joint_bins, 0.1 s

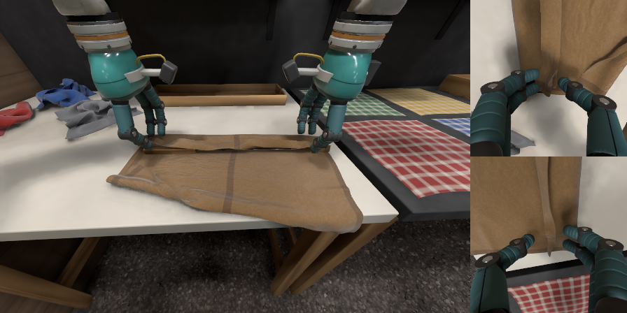R joints 113 55 -119 110 93 -49 78, 450 -170 43, 9 0 -100, 99 -10 9, 40, tips 0 -29 145, 12 28 146, -12 28 147. L joints 108 53 -111 104 93 -55 65, 470 152 43, 9 -1 -100, -99 9 -9, 26, tips 0 22 146, 12 -21 146, -12 -21 146. Torso joints 472. Base. Head -3 40. Camera 193 -4 213, 77 -4 -64, -5 -100 0

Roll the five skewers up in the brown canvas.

129 128 129 128 130 127 126 81 128 128 128 128 128 128 128 128 128 128 129 129 127 130 127 125 52 128 128 128 128 128 128 128 128 128 128 128 128 128 128 128
